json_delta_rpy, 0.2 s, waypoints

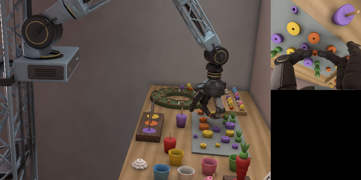R 782 17 64, 0 0 -100, -40 92 0, 14, tips 0 -23 158, 30 105 171, 0 14 160, -30 106 170. Base. Camera 415 -1494 636, 2 96 -29, 100 -1 3

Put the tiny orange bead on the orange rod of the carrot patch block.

{"arm": {"position": {"x": -41.6, "y": -3.4, "z": 24.8}, "rotation": {"roll": -0.2, "pitch": 0.7, "yaw": -24.5}, "grip": 0.00, "thumb": {"thumb_x": 0.0, "thumb_y": 4.0, "thumb_z": -2.0}, "index": {"index_x": 0.0, "index_y": -7.0, "index_z": 4.0}, "middle": {"middle_x": 0.0, "middle_y": -6.0, "middle_z": -3.0}, "ring": {"ring_x": 0.0, "ring_y": -6.0, "ring_z": 4.0}}}
